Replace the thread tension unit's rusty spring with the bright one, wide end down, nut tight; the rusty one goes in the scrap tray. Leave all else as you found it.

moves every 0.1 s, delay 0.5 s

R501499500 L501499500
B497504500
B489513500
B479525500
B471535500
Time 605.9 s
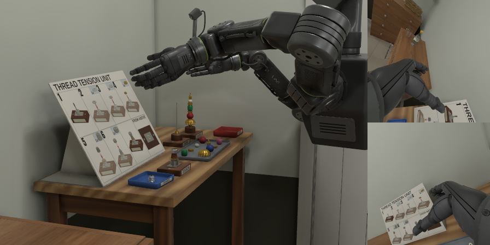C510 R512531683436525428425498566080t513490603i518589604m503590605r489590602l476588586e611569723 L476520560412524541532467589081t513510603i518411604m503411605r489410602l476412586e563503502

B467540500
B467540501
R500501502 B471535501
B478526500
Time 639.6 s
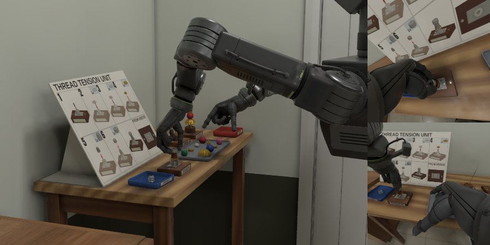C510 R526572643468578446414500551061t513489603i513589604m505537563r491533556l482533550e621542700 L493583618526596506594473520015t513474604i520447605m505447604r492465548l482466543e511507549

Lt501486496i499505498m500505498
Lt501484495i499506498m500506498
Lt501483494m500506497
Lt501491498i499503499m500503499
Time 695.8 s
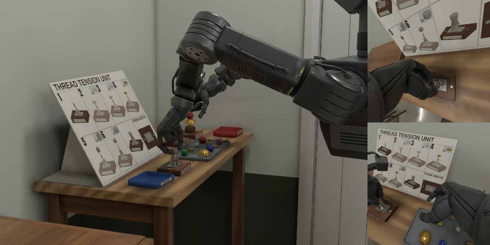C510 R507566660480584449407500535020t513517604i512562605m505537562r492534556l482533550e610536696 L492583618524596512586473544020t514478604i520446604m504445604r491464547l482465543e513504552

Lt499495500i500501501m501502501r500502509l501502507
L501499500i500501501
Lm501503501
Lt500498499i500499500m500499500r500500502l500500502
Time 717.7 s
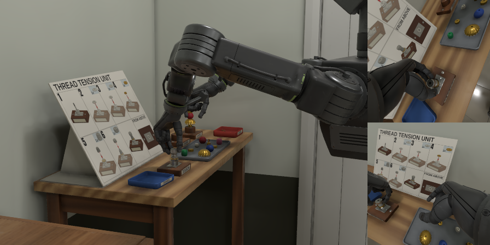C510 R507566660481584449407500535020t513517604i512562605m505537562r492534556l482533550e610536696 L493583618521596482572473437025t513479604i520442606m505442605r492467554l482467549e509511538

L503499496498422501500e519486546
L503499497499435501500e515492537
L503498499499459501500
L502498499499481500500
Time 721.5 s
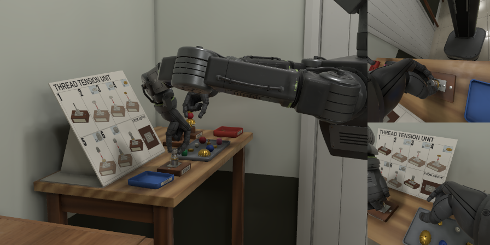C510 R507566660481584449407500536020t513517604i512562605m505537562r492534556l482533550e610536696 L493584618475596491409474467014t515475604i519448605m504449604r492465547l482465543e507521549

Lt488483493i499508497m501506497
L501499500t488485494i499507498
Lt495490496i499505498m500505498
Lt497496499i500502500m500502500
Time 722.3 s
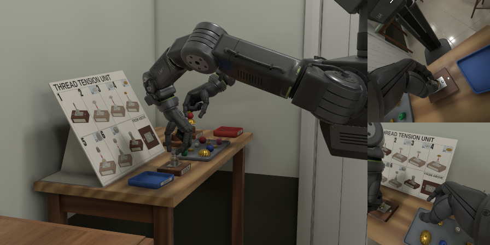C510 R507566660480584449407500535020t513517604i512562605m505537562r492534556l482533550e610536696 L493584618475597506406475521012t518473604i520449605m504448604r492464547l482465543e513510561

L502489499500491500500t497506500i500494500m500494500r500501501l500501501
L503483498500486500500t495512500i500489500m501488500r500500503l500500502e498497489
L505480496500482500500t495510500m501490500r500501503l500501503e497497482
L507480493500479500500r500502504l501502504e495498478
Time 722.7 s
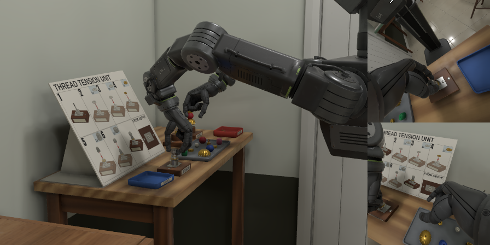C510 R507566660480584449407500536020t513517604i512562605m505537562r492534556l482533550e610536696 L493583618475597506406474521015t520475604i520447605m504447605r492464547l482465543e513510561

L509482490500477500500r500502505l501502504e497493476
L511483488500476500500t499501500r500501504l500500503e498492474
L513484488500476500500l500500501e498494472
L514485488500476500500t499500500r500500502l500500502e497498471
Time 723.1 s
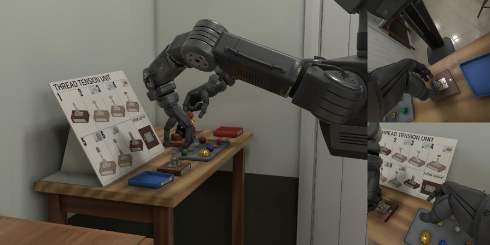C510 R507566660480583449407500535020t513517604i512562605m505537562r492534556l482533550e610536696 L493580618474597503404474511031t516483604i520439605m504438605r492464549l481465544e513509560

L513485487501477499500l500500501e498498471
L513485487501477499500l500500501e500495472
L513485487501477500500e501495473
L513485488500477500500e501497474
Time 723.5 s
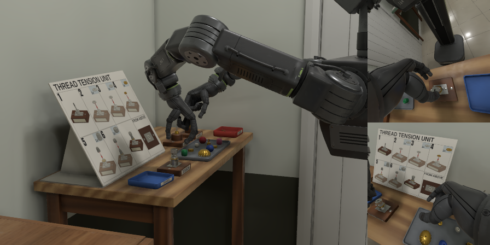C510 R507566660480583449406500535020t513517604i512562605m505537562r492534556l482533550e610536696 L496574615474596496405474486040t514487604i520435605m505435605r492466554l482467548e512506551

L513486488500478499500
L511488490500480499500
L509490491500484500500
L506493494500490500500
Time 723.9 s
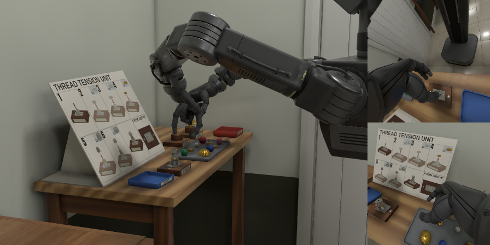C510 R507566660481584449406500535020t513517604i512562605m505537562r492534556l482533550e610536696 L500569610476597490412474461040t513487604i520435605m505435605r492466555l482467550e511504541

L504496497500495500500
hold
L501499499
hold
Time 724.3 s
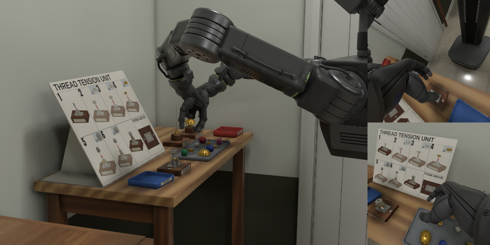C510 R507566660480584449406500535020t513517604i512562605m505537562r492534556l482533550e610536696 L504565606480597484424474440040t513487604i520435605m505435605r492466555l482467550e512503532

hold
hold
hold
hold
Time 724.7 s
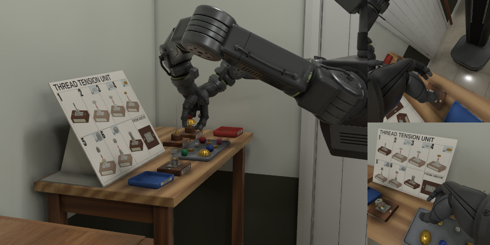C510 R507566660480584449407500535020t513517604i512562605m505537562r492534556l482533550e610536696 L505564605481597483428474435040t513487604i520435605m505435605r492466555l482467550e513501529

hold
hold
hold
hold
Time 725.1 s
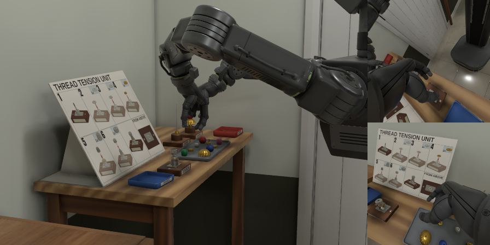C510 R507566660480584449407500535020t513517604i512562605m505537562r492534556l482533550e610536696 L505563605481597483428474435040t513487604i520435605m505435605r492466555l482467550e513501529

hold
hold
hold
hold
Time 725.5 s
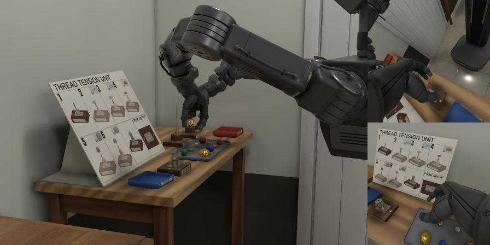C510 R507566660480584449407500535020t513517604i512562605m505537562r492534556l482533550e610536696 L505563605481597483428474435040t513487604i520435605m505435605r492466555l482467550e513501529

done
